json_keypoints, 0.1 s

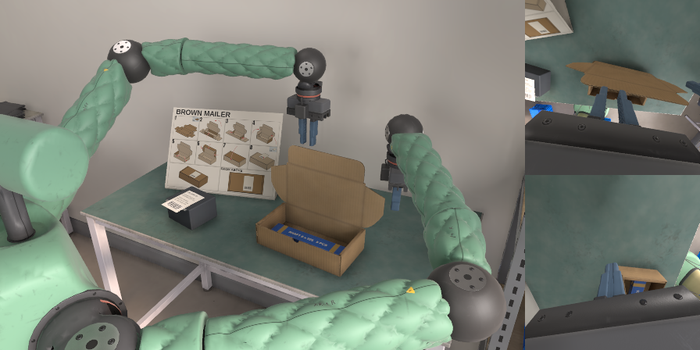R 886 -197 156, 0 0 -100, -84 -54 0, 0. L 810 51 295, 0 0 -100, 22 -97 0, 20. Camera -15 -739 770, 57 69 -45, 76 -65 -4
{"right": {"points": [886.3, -197.4, 276.5, 894.8, -191.9, 156.5, 878.0, -202.8, 156.5]}, "left": {"points": [810.1, 50.6, 414.9, 814.3, 31.4, 294.8, 805.4, 70.0, 294.9]}}

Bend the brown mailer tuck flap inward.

{"right": {"points": [884.6, -197.0, 263.6, 893.6, -191.6, 143.7, 876.8, -202.4, 143.6]}, "left": {"points": [808.7, 51.4, 415.7, 813.1, 32.1, 295.7, 804.2, 70.7, 295.7]}}
